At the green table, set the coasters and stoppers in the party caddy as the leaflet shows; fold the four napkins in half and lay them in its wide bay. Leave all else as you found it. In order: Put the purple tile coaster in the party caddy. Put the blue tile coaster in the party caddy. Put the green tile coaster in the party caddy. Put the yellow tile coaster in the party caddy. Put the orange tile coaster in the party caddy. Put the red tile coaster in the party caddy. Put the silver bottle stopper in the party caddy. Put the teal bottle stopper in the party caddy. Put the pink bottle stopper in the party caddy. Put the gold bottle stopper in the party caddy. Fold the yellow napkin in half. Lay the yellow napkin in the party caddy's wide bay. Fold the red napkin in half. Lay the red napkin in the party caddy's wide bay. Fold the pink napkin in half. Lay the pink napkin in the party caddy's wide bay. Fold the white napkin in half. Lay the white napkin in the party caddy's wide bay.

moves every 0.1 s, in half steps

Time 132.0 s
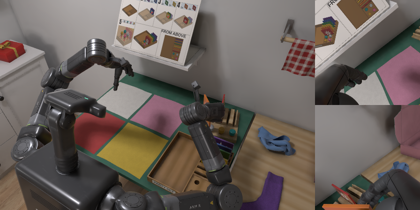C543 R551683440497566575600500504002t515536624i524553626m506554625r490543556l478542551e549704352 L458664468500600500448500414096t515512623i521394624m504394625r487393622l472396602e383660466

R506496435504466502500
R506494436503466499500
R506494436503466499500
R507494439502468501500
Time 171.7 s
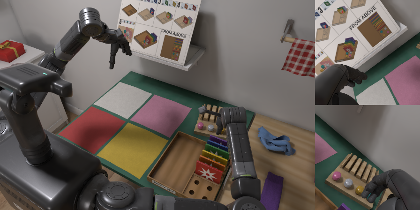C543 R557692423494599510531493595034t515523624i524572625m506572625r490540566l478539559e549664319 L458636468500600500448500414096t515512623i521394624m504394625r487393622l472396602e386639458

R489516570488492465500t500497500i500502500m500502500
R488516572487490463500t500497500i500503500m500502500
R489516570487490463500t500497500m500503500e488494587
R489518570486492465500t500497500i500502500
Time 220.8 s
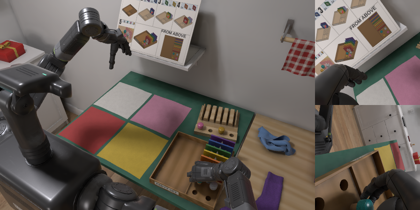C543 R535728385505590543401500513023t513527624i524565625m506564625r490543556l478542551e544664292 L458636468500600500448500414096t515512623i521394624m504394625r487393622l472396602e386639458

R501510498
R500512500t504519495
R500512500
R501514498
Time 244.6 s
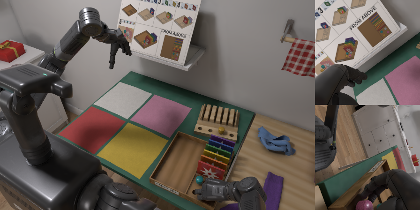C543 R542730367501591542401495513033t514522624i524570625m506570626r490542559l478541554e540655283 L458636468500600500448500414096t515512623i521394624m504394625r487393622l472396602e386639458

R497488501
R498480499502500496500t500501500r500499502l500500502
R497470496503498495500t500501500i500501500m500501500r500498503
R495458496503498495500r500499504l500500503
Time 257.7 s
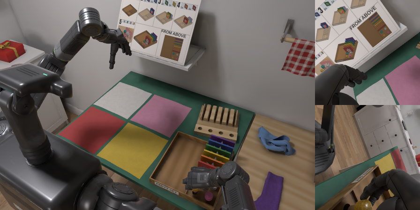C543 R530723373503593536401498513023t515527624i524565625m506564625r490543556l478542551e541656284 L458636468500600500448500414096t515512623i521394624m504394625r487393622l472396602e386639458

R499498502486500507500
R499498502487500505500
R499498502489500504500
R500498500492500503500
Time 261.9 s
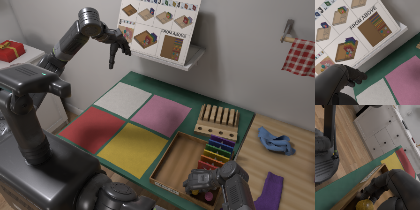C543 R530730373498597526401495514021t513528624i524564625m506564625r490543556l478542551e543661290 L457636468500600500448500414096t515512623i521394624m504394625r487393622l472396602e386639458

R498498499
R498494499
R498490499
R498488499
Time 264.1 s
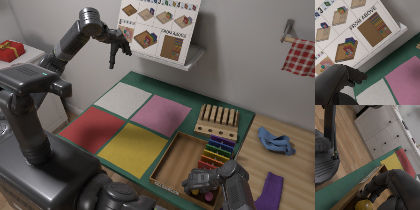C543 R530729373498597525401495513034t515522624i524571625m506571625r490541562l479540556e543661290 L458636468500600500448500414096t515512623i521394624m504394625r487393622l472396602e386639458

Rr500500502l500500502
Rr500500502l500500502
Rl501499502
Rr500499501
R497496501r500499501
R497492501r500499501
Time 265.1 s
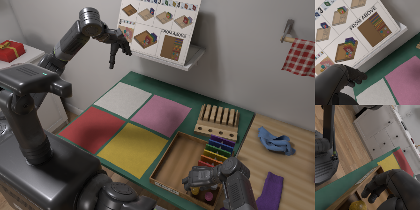C543 R530725374498597526401495513032t515524624i524571625m506570625r490540566l479539559e543660289 L458636468500600500448500414096t515512623i521394624m504394625r487393622l472396602e386639458

R508472502504500500500t500501500i500499500m501500500r500500501l500501500
R514478502507500499500t501509498i500495500m500495499r500500499l500500499
R519486502510502498500t499500500i500499500m500499500r500500501l500500501
R522492504510502498500t500501500i500496500m500497500
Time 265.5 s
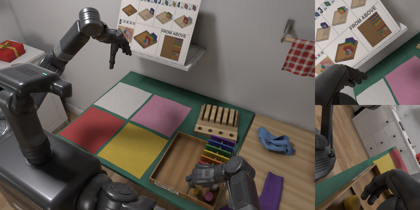C543 R533721374499595531401495514023t515529623i524568625m506567625r490540566l479539559e543658287 L458636468500600500448500414096t515512623i521394624m504394625r487393622l472396602e386639458

R524496505512500499500t500505499m500498499r500500499l501500500
R526498506512500497500t500499501i500499501m500499501r499500500l501500500
R526498506512500497500t500502501i500496500m500497501r499500500
R526498506512500497500t499501501i500495500m500497501r500500501
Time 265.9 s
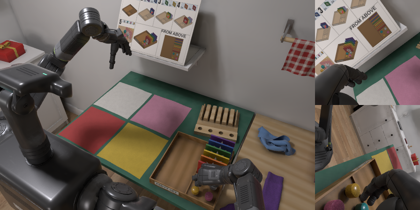C543 R539721376501592539401495513020t515530624i524564626m506565626r490540566l479539560e542658287 L458636468500600500448500414096t515512623i521394624m504394625r487393622l472396602e386639458

R526498506514500498500t500504500i500494500m500495500
R529498505514502498500t500505500i500495500m500495500
R526498506512500499500t500504500i500495500m500495500
R524500505510500498500t500504500i500495500m500495500
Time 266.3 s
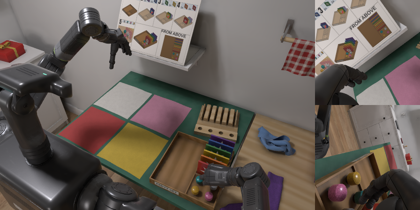C543 R545721377501588547401495513008t515535624i524558626m506559626r490540566l479539560e542658286 L458636468500600500448500414096t515512623i521394624m504394625r487393622l472396602e386639458

R520504505510500498500t500504500i500494500m500494500
R515506505507500499500t500504500i500494500m500495500
R509506504504500500500t500504500i500495500m500494500
R503506504t500505500
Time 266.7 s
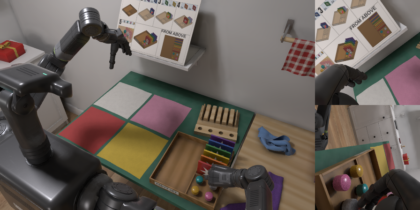C543 R549722379502586551401494513000t515540624i524552626m506552626r490540566l479539560e543659287 L458636468500600500448500414096t515512623i521394624m504394625r487393622l472396602e386639458

R501506503t500506498i499495498m500497498r500500499l500500499
R501508503t500506498m500498498r500500498l500500498
Rt500504499i499497499m500498499r500500497
Rt500504499m500497499r500500497l500500498
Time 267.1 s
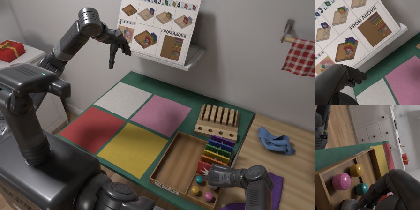C543 R549722379502586552401494513000t515542624i524551626m506551625r490540564l479539558e543659288 L457636468500600500448500414096t515512623i521394624m504394625r487393622l472396602e386639458

Rl500501498
Rt500504499m500498499r500501498
Rl500501499
Rt500503499
Ri500498499
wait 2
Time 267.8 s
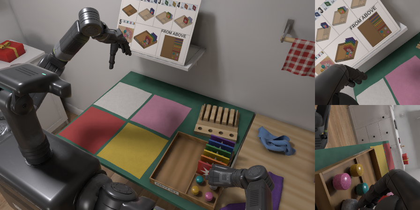C543 R549722379502586552401494513000t515542624i524551626m507551625r490541562l478540556e543659288 L458636468500600500448500414096t515512623i521394624m504394625r487393622l472396602e386639458

Rt500504499
Ri499497499
Rr500500499l501500499
R500508500
R500510500
R500512500
R502514501
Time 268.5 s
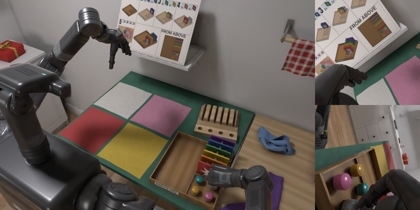C543 R549723379502586552401494513000t515542624i523551626m507551625r490541561l479540555e543660288 L457636468500600500448500414096t515512623i521394624m504394625r487393622l472396602e386639458

R502516501
R502518501i500498499
R504520502
hold
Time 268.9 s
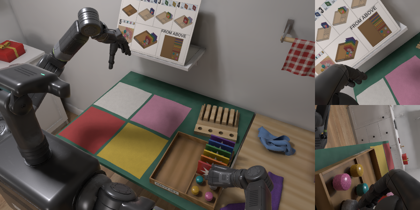C543 R548723379501585552401494513000t515542625i523550625m507551625r490541561l479540555e543660288 L457636467500600500448500414096t515512623i521394624m504394625r487393622l472396602e386639458

hold
R504518500
R504516500499500497500
R503510499502502496500
R499504497504502497500
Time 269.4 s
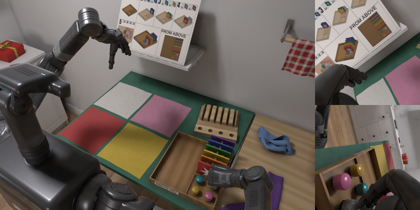C543 R548723379503585553401495513000t515542625i523551625m507551625r490541561l479540555e543659288 L457636468500600500448500414096t515512623i521394624m504394625r487393622l472396602e386639458

R497498496504500497500
R497494496505498498500
R497494496509498495500
R495496497511496492500
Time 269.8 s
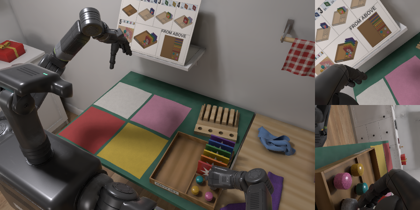C543 R549722379504582557401496512000t515542624i524551625m507551625r490541561l479540555e542658286 L458636468500600500448500414096t515512623i521394624m504394625r487393622l472396602e386639458

R494498499513496491500
R496502500516494490500
R496504498516494490500
R496504498514494489500
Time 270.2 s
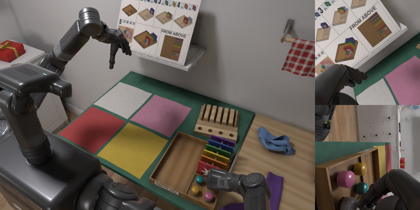C543 R548722379507575566400502508000t515542625i524550625m507551625r490541561l479540555e541656284 L458636468500600500448500414096t515512623i521394624m504394625r487393622l472396602e386639458

R497504501511496492500
R499504502507496494500
R500504500504498497500
hold
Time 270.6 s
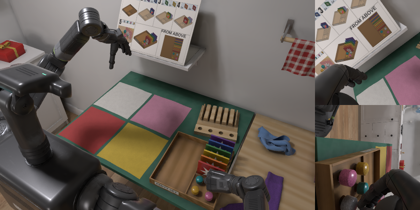C543 R548722379508572569400506506000t515542625i523550625m507551625r490541561l479540555e541655283 L458636468500600500448500414096t515512623i521394624m504394625r487393622l472396602e386639458

hold
R500504500
R500506500
R500508500
R500510500
R500514500
R500514500
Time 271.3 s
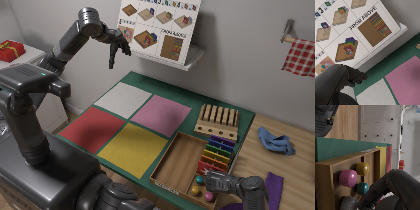C543 R548723379508571570400505506000t514541625i523548624m507551625r490541561l479540555e541655283 L457636468500600500448500414096t515512623i521394624m504394625r487393622l472396602e386639458

R502516501
Rt501504498
R503516499
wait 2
Ri501502501
Rt501504499
hold
R503518499
hold
R501520498i502503501
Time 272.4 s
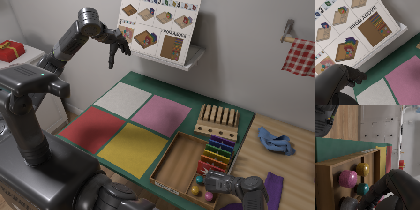C543 R547723379508571570400506506000t514540624i522547624m507550625r490541561l479540555e541655283 L457636468500600500448500414096t515512623i521394624m504394625r487393622l472396602e386639458

R501522498t500504498
R501522498
R501524498
R502524496i502505502
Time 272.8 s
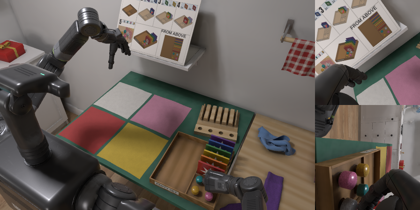C543 R547723379508571570400506506000t513539624i522545623m507550624r490541561l479540555e541655283 L457636468500600500448500414096t515512623i521394624m504394625r487393622l472396602e386639458

R502524496
hold
Rt501505499
Rt501504499i503507503
hold
Ri503508503
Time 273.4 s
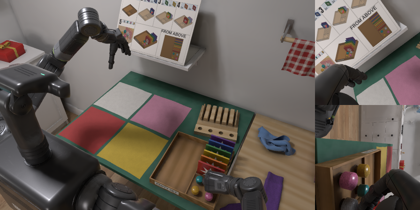C543 R547723379508571570400506506000t512538624i522544622m507549624r490541561l479540555e541655283 L457636468500600500448500414096t515512623i521394624m504394625r487393622l472396602e386639458

hold
R505516498t501504498
R507510499
R509498500
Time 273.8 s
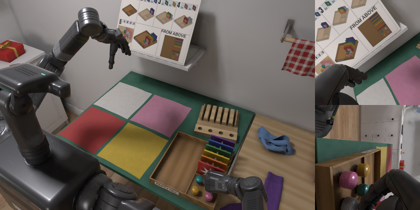C543 R547723379508571570400506506000t513539623i523546623m507549624r490541561l479540555e541655283 L457636468500600500448500414096t515512623i521394624m504394625r487393622l472396602e386639458

R508490502
R497486507
R483484512i501501501
R470488517i500499500
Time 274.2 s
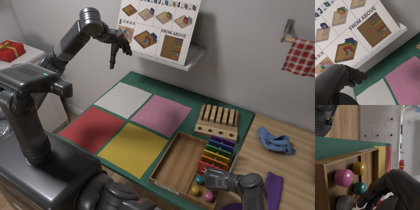C543 R546721381508572569400505506000t514539623i525551626m507550625r490541561l479540555e541655283 L458636468500600500448500414096t515512623i521394624m504394625r487393622l472396602e386639458

R463494518
R458498520t499503500
R458498520i499499500
R464500516
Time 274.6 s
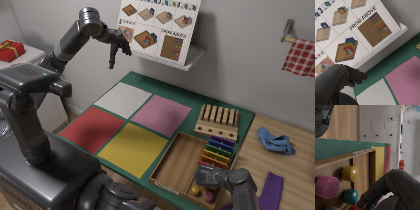C543 R538721385508572569400506506000t513540624i524550625m507550625r490541561l479540555e541656283 L458636468500600500448500414096t515512623i521394624m504394625r487393622l472396602e386639458

R472504513
R484508506i499499499
R495510502
R500510500
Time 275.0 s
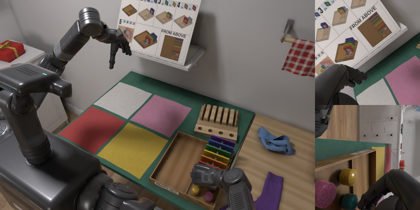C543 R536723386508572569400505506000t513540624i523549624m507550625r490541561l479540555e541657284 L458636468500600500448500414096t515512623i521394624m504394625r487393622l472396602e386639458

R500508500i500499500
R501510498
R501512498t500503499
R503516499
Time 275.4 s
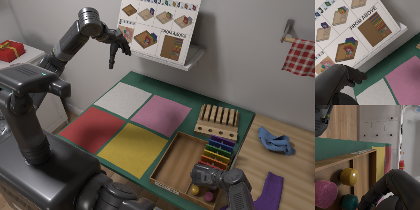C543 R536723386508571570400506506000t513539624i522546624m507550625r490541561l479540555e541657285 L457636468500600500448500414096t515512623i521394624m504394625r487393622l472396602e386639458

R504518500
R505520498
R505522498
hold
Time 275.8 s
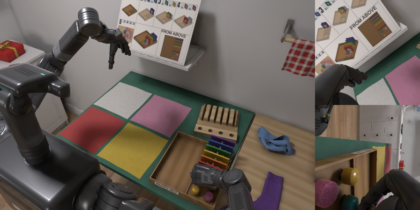C543 R536723387508571570400506506000t512538624i522544623m507550625r490541561l479540555e541658285 L457636468500600500448500414096t515512623i521394624m504394625r487393622l472396602e386639458

hold
R504512495t501504499i502505502
R504506495
R502496496t500504499i502505502
R499488493
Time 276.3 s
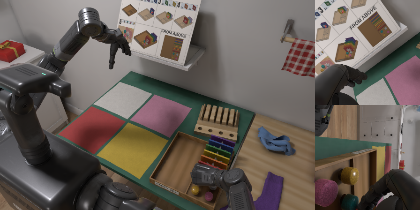C543 R536723386508572569400506506000t512539624i523546624m507550625r490541561l479540555e541657285 L458636468500600500448500414096t515512623i521394624m504394625r487393622l472396602e386639458

R491484482
R481486474t500503499
R474492466
R476496462
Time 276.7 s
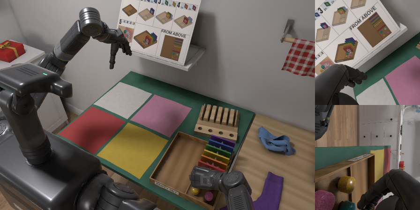C543 R534721381508572569400506506000t513540624i524549625m507550625r490541561l479540555e540652281 L458636468500600500448500414096t515512623i521394624m504394625r487393622l472396602e386639458

R478498463i499499500
R481500469
R487504481
R493508490
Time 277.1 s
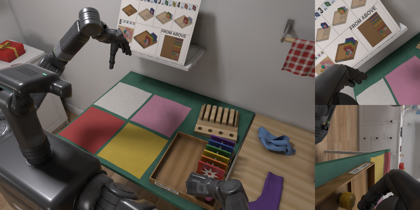C543 R530721375508572569400506506000t513540624i523549625m507550625r490541561l479540555e537647277 L458636468500600500448500414096t515512623i521394624m504394625r487393622l472396602e386639458

R497510496
R500510500
R499512502
R502514501
